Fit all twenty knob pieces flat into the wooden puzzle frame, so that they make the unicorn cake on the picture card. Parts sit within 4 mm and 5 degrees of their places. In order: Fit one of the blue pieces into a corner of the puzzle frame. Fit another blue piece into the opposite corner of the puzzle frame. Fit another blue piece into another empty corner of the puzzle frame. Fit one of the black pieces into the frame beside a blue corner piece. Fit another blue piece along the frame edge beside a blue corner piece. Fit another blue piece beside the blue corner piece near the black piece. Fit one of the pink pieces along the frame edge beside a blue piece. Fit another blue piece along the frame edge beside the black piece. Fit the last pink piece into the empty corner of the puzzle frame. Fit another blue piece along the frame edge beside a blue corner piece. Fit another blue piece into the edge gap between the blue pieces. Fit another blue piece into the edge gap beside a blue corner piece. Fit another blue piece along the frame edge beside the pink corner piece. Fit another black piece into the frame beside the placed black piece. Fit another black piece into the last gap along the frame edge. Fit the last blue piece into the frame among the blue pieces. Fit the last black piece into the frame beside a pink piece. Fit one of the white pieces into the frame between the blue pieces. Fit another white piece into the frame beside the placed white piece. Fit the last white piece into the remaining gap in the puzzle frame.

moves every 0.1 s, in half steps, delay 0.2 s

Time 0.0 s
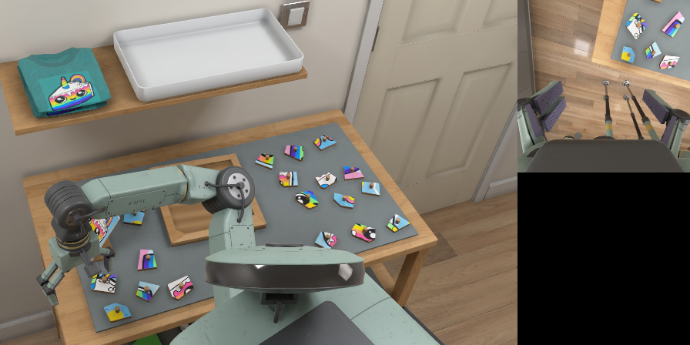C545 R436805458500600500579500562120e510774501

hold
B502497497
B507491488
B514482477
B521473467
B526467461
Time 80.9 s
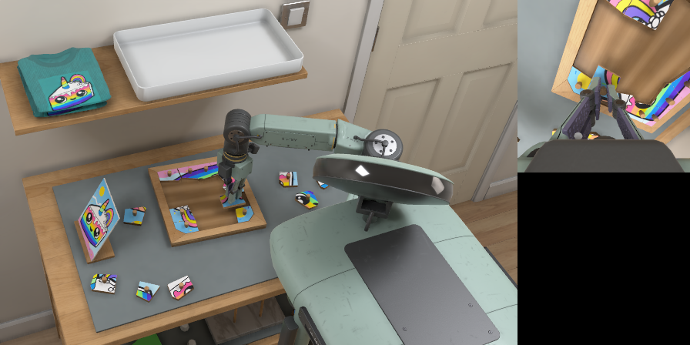C545 R513849566501600500428500569010e603789555

R468516464498502501500
R484520484
R496514498
R500504500
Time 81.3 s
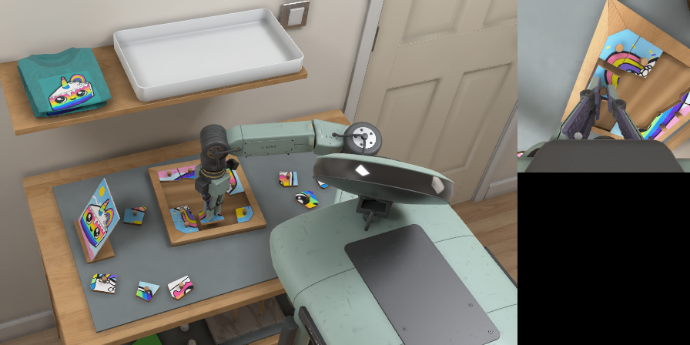C545 R501851554501600500430500572010e591787558

hold
hold
hold
R498504501
R498508501
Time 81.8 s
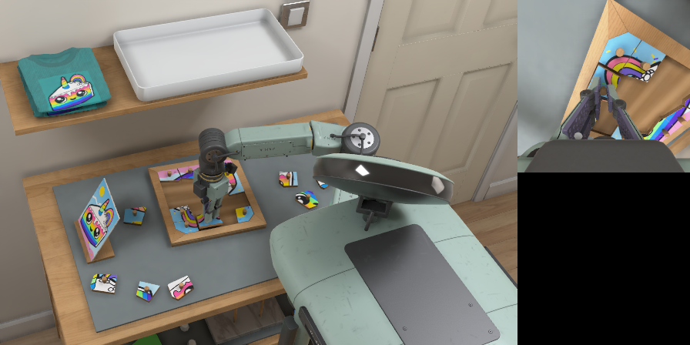C545 R501852553500600499430500572010e591788559

R498510501
R500510500
R498510497
R497508495
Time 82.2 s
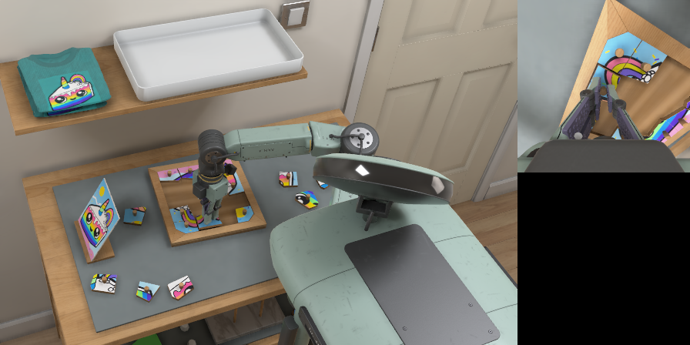C545 R500854553500600499430501572010e591789559

R498508497
R500506500501500502500
hold
hold
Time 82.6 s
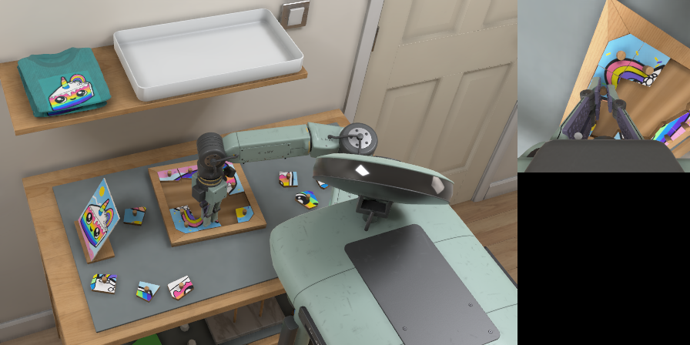C545 R500856553500600500430500572010e590789560

R500502500500500500509
R500498500
R500478500
R497460500500498500540
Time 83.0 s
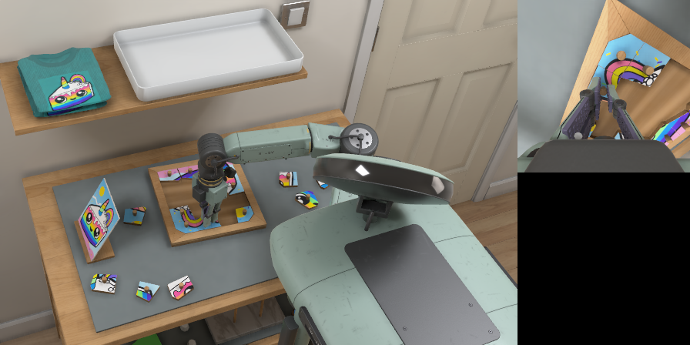C545 R500856553500600500430500572012e590789559

R484466501500488497540
R463480504500474497538
R430494508500454500500
R402498510500436500500
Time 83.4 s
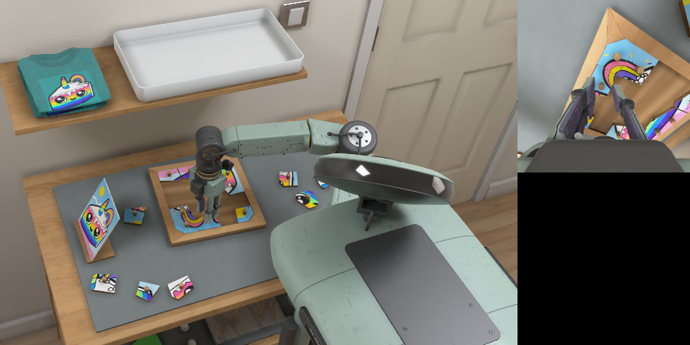C545 R498849553500600500426500567033e589787559

R380500510500422500500
R373500511501418502500
R379502512501420502500e381532498
R383500511501422502500
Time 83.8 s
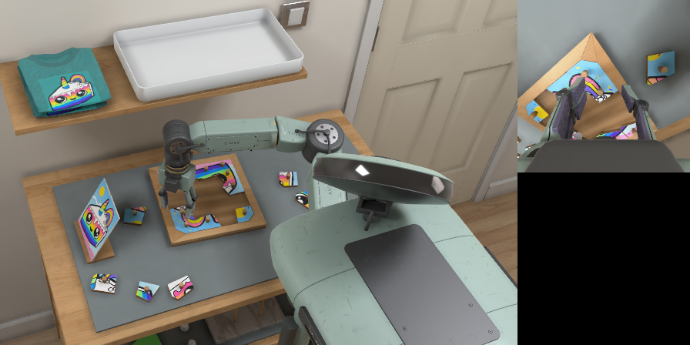C545 R476849555501600500403501524060e569790562

R406506509501438502500
R430508508501454502500
R460516506501474502500
R484520501501490502500
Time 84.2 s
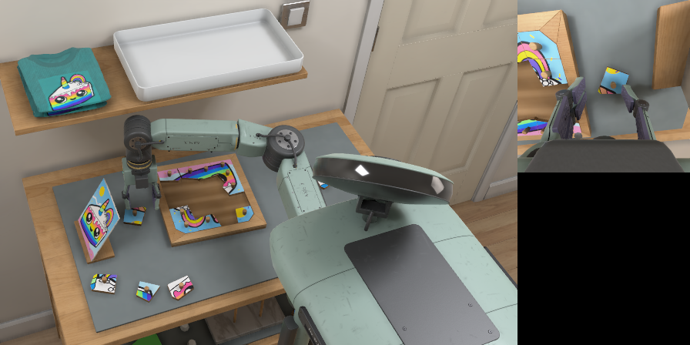C545 R454850557501600499404501473060e545796560

R496514501
hold
R501502502501500502500
hold
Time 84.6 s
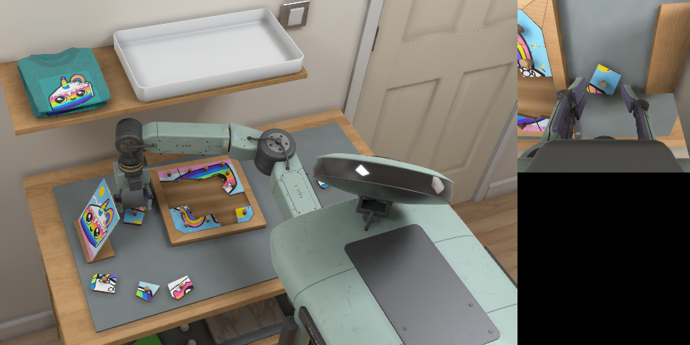C545 R450853557501600500406501465060e540798559

R500500500
hold
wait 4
R500514500500500500464
R499528498
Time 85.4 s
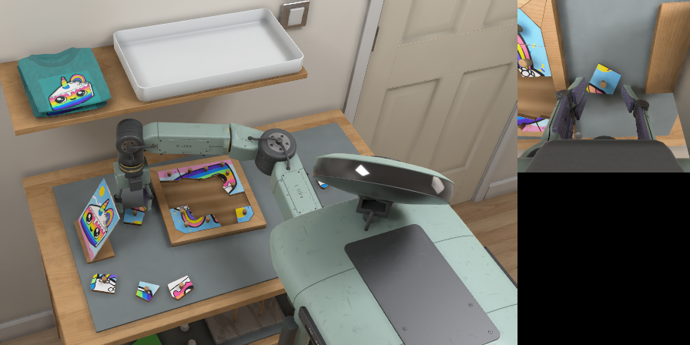C545 R450853557500600500406500465060e540798559

R502530499
R502522499500500500460
R500512500500500500460
R499506498500500500468
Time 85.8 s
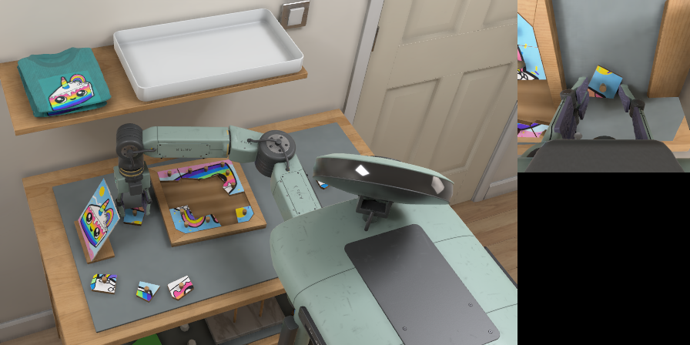C545 R450857557500600500406500465047e540800560

hold
hold
hold
R501496502
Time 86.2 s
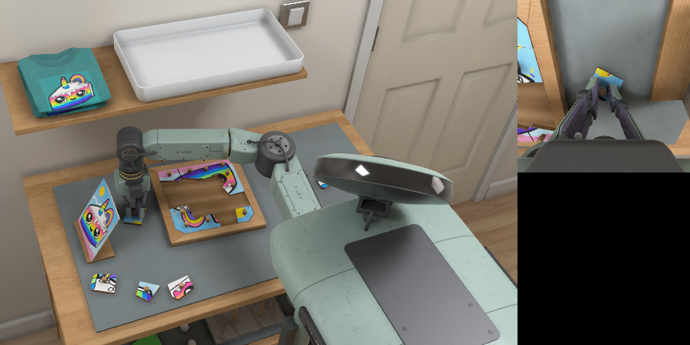C545 R450859557500600500406500465012e540801560

R501482502
R503466500500498500500
R512454499500488500500
R529452499500474500500
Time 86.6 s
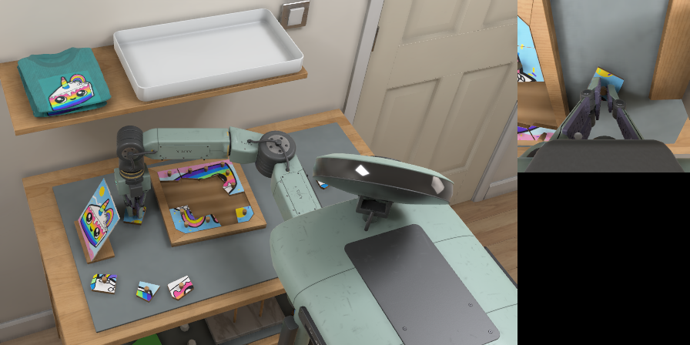C545 R450858557500600500406500465009e540801560

R557470502500452500500
R582490502500432500500
R596500504499420498500
R600502503499414498500e593520518
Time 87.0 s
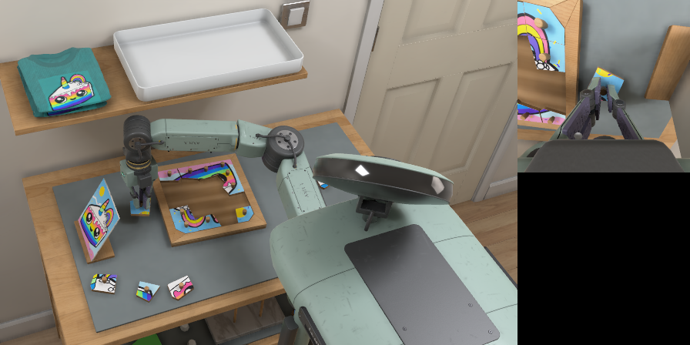C545 R457849557500600501415500447009e547797561

R603502501499410498500e600524513
R603500501499412498500e595526507
R604500503499412498500e598524500
R603500504499412498500e601494488
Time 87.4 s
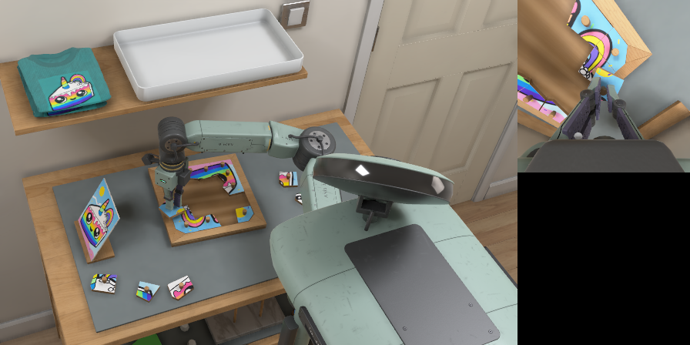C545 R478849558499600501463500407009e568800565

R600502503499414498500e599492482
R593502501499420498500
R574504502499436498500e568510482
R554508501499454498500e551484479
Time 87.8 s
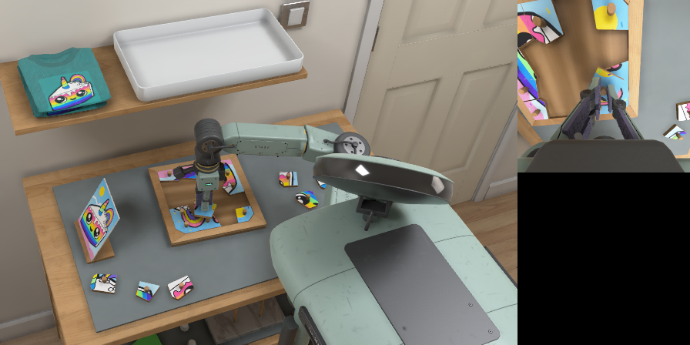C545 R500849558499600501526501404009e590801563

R530516501499474498500e531484485
R513520501499488498500e514500495
R503514500e503506500
Re498504501
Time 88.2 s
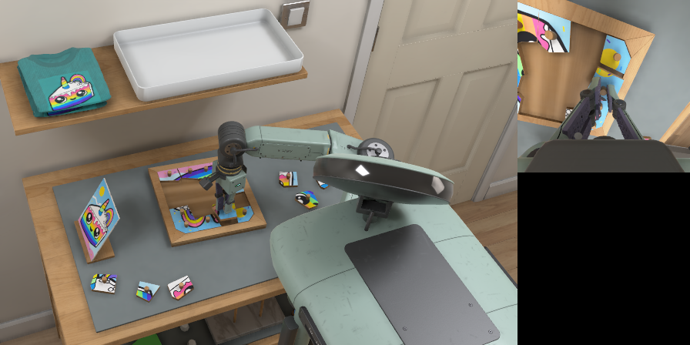C545 R512851558499600500559501419009e602801559

hold
hold
hold
R500504500
R498508501
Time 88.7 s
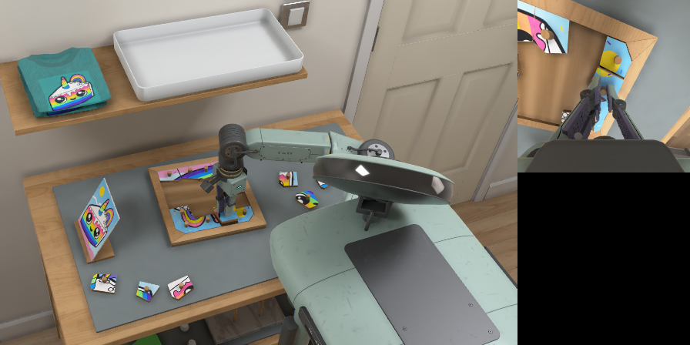C545 R513852558500600500560500420009e602802559

R498510501
R500510500
R503508498
R504508495
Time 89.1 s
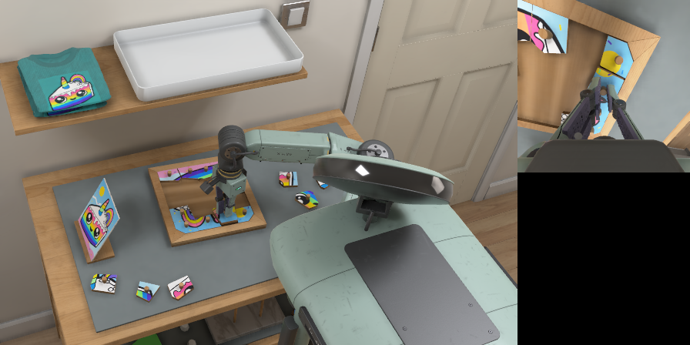C545 R512854559500600500560500420009e602802559

R502508496
R500506497
R500504500
hold
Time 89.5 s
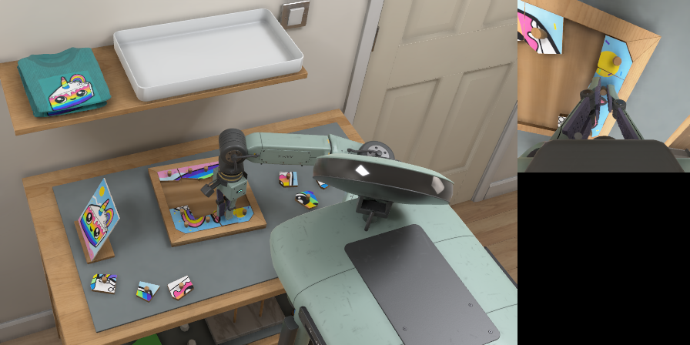C545 R513856558500600500560500420009e603803559

hold
hold
R500500500500500500510
hold
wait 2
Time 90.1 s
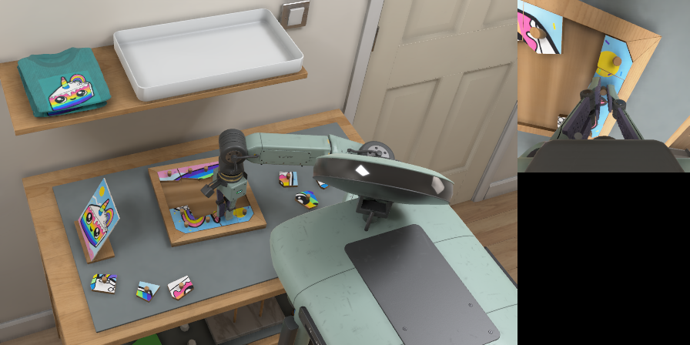C545 R513856558500600500560500420010e603803559

hold
R500482500
R500462500500500500540
R513462505500504500500
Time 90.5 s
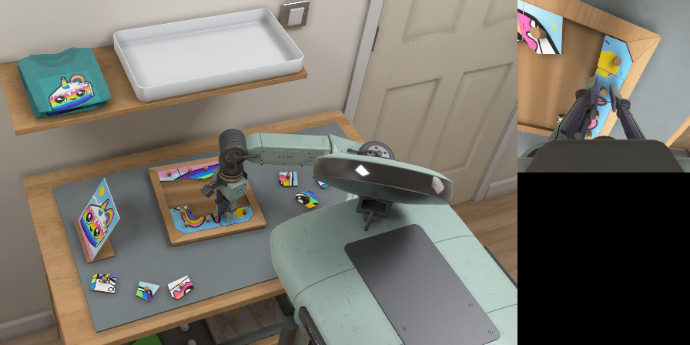C545 R513856558500600500560500420019e603803559

R534478513500508500500
R567490526500514500500
R598496536500518500500
R619500544500522500500
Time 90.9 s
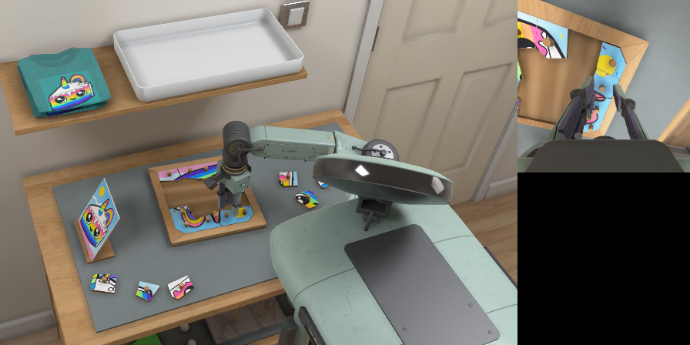C545 R516849559500600500558500418035e606800557

R623500546499524498500e597502432
R623500546499524498500e587480422
R623500546502524499500e579484421
R624500545502526499500
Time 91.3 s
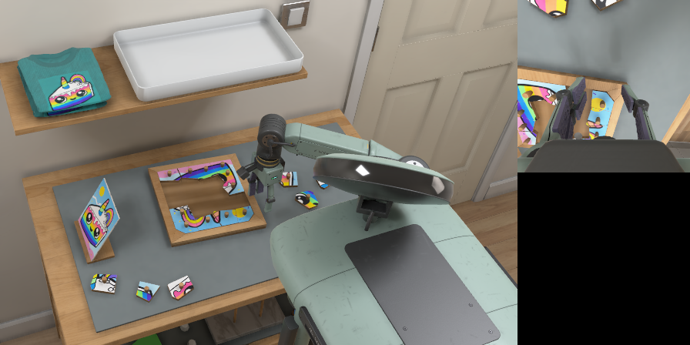C545 R540849568500600500544500410060e626802545

R625500547499526498500
R623500546499524498500
R624500548500524497500
R620500546502524499500
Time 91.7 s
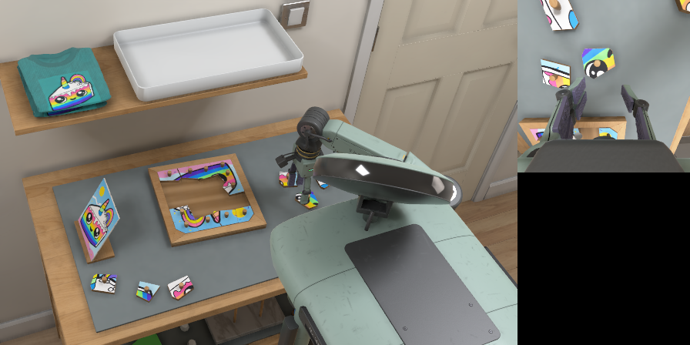C545 R567849578499600500527500404060e642801529

R623500546502524499500
R625500547502524499500
R623500546500524497500
R604502540500522497500
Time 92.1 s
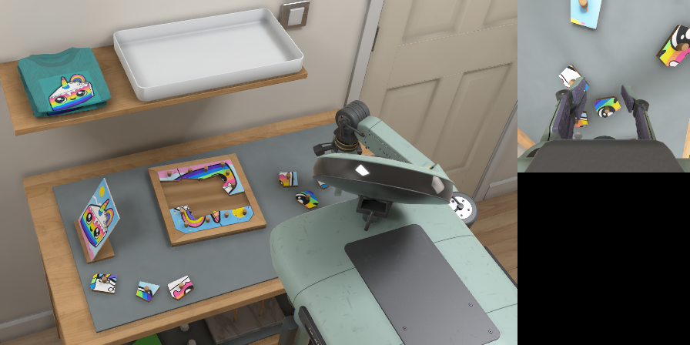C545 R593849588499600500509500400060e649803518

R585506534502518499500
R551514521502510499500
R522522511
R503516505
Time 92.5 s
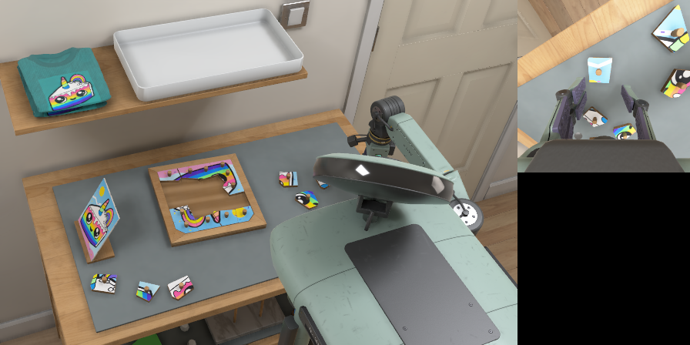C545 R616849596500600500493500400060e651804514

hold
R499500498
hold
R500502500500500500465
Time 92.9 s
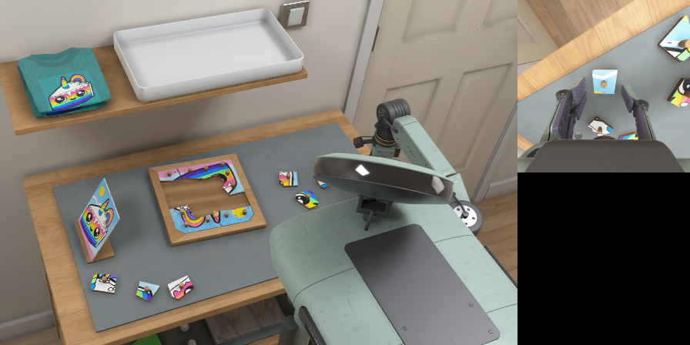C545 R619852597500600500491500400060e651806514

R500512500
R500526500
R500530500
R500526500500500500463
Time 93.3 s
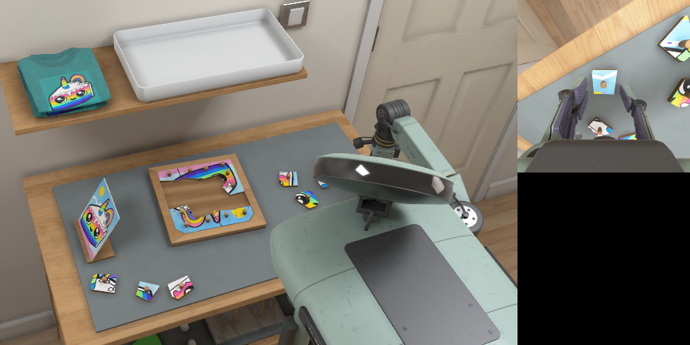C545 R619853597500600500491500400052e651806514

R500516500
hold
hold
hold
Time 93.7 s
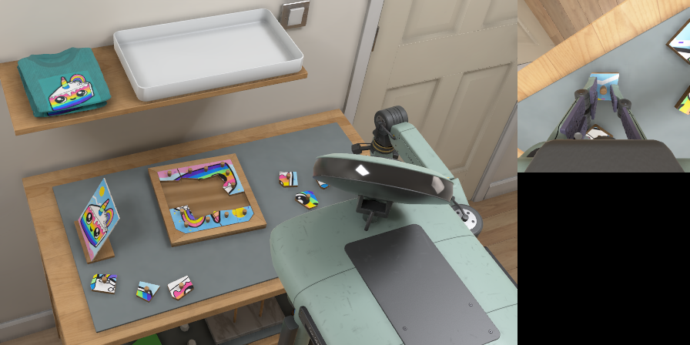C545 R620859597500600500491500400017e652809513

hold
hold
R500486500
R499468498
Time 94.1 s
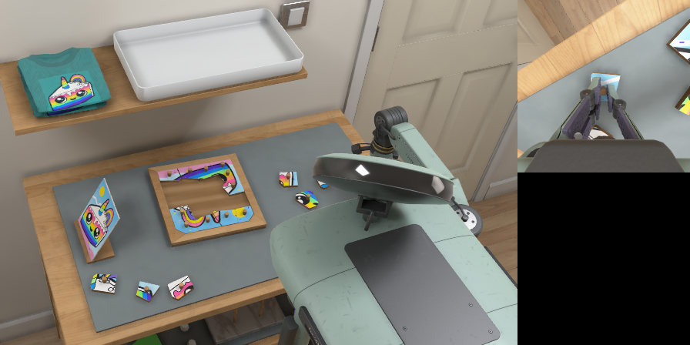C545 R619859597500600500491500400010e652809513

R488456496500494500500
R471452493500484500500
R442466487500464500500
R412488479500446500500e487474516
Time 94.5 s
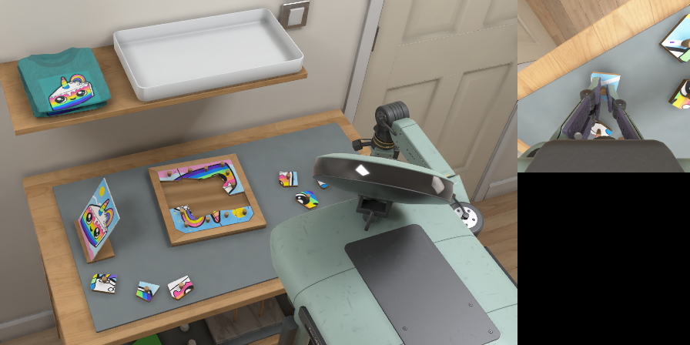C545 R619853597500600500493500400009e651806514

R392500475498436501500e481472525
R383500472498430501500
R384500474500430500500
R381502473500428500500
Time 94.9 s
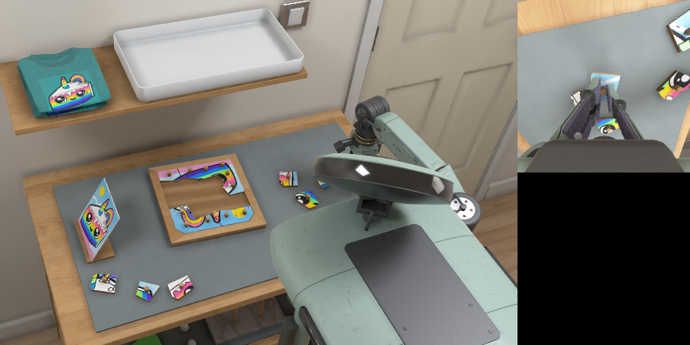C545 R601849593500600500529500404009e649801517

R384500474498430501500
R380500472498430501500
R383500472500430500500
R381500473500428500500
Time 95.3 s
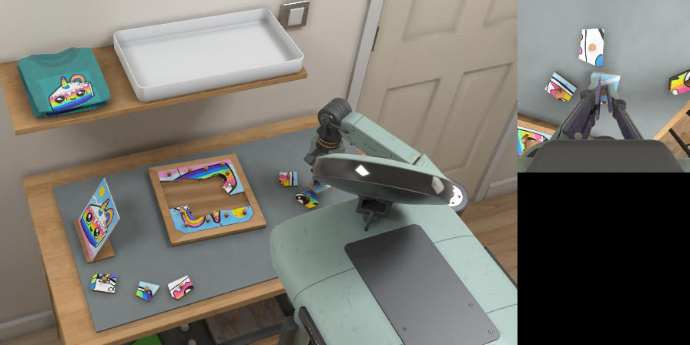C545 R576849587500600500574500433009e642801528

R381500473498428501500
R384500474500432503500
R387500474500432503500
R391500474498434501500
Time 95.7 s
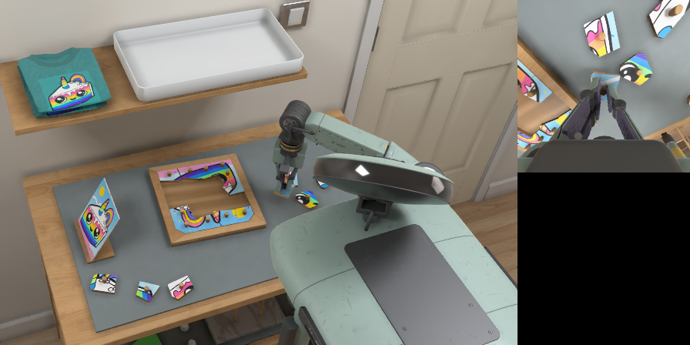C545 R550849581501600500598499480009e630801542

R412504479500448500500
R433508484501460502500
R459514490501474502500
R483520497
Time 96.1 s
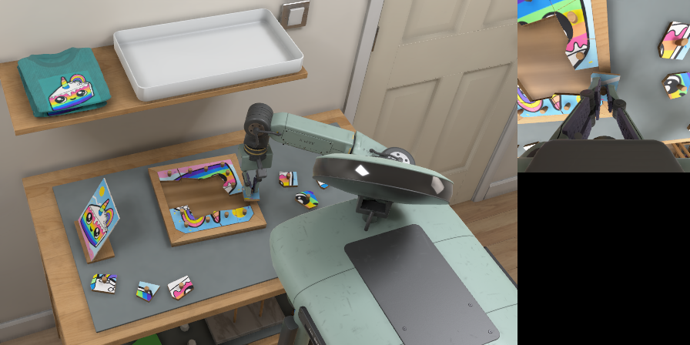C545 R527849576501600500596499526009e613802554

R496516501498498501500
hold
hold
hold
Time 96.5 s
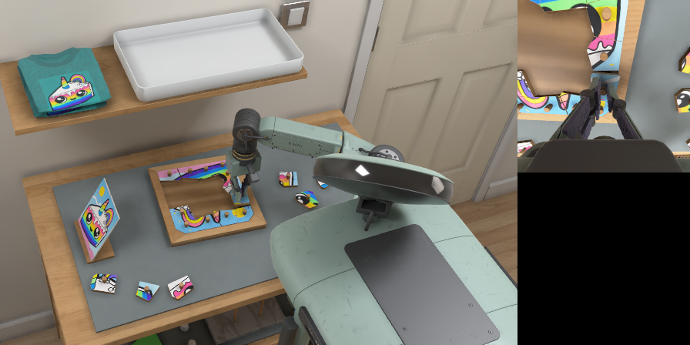C545 R522853574500600500593500538009e609804556

hold
R500500500501496502500
R500500500501486502500
R502502499500482500500
R502504499
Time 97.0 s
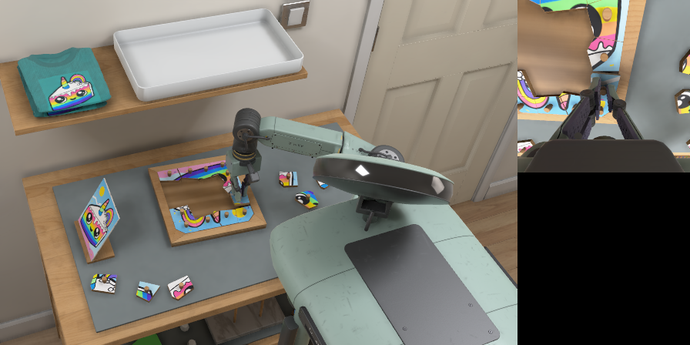C545 R522853574500600500592500539009e609804556

R500506500
R500508500
R500508500
R502508499
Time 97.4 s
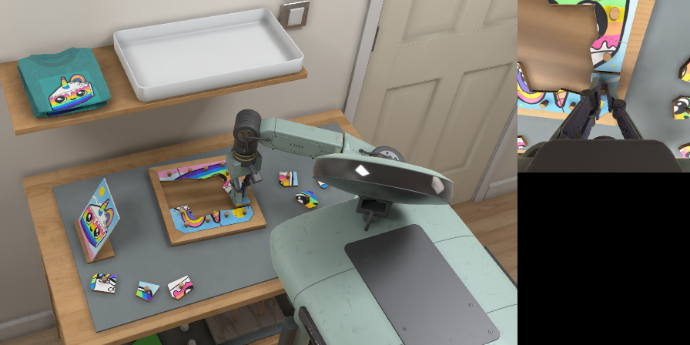C545 R522853574500600500589500546009e610805556

R502508499
R502508499
R500506500
hold
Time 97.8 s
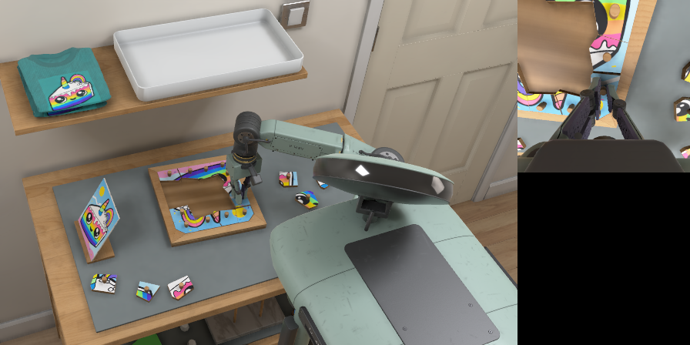C545 R522855574500600500589500546009e610806556

R500500500
hold
hold
R500500500500500500509
hold
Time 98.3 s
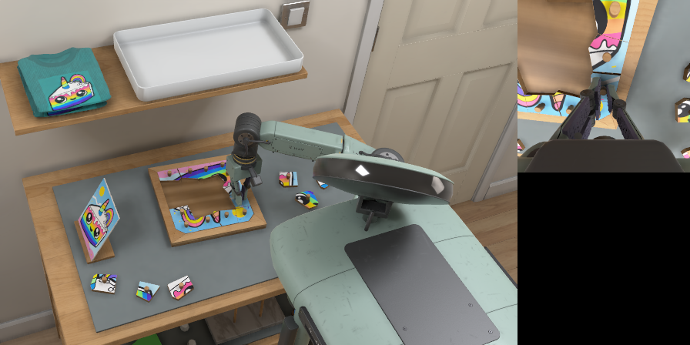C545 R522856574500600500589500546009e610806556

hold
hold
R500492500
R500470500
